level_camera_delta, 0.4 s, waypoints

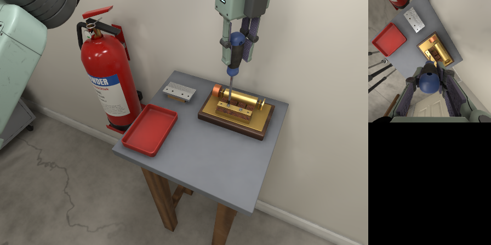R 93 317 438, 0 100 0, 89 0 46, 31. Base. Camera 547, -4 78 62, 100 5 0

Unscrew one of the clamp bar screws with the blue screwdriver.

R499500502500613500491
